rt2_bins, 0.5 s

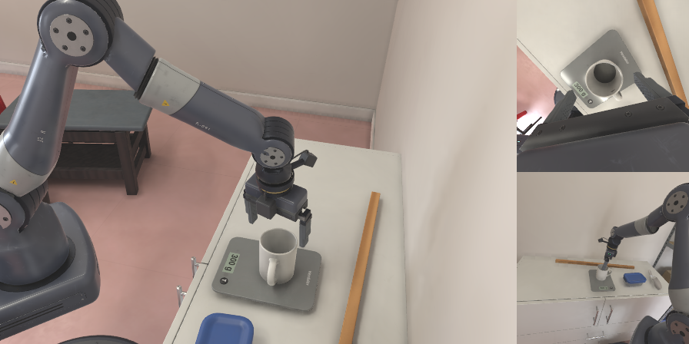R 503 -225 151, 14 6 -99, 43 -90 0, 110. Camera 118 -759 764, 43 69 -58, 85 -52 2

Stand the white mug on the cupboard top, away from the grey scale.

0 134 128 76 131 122 128 32
